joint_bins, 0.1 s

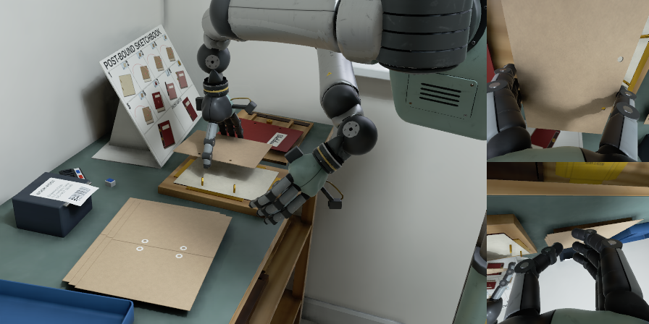R joints 66 10 -119 124 -26 -80 46, 337 111 79, 59 42 -69, -45 88 16, 14, tips 0 -17 145, 23 15 147, 0 15 147, -23 15 147. L joints 84 -12 -111 45 -72 14 71, 565 -80 68, -9 -5 -99, -19 98 -3, 126, tips 0 84 139, 23 -82 142, 0 -82 142, -23 -83 142. Torso joints 814. Base. Camera -74 935 654, 44 -77 -46, -86 -51 5

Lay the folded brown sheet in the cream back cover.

128 128 128 128 128 128 128 29 128 128 128 128 128 128 128 128 128 128 128 128 128 138 129 146 132 123 136 255 128 128 128 128 128 128 128 128 128 128 128 128 128 128 128 128
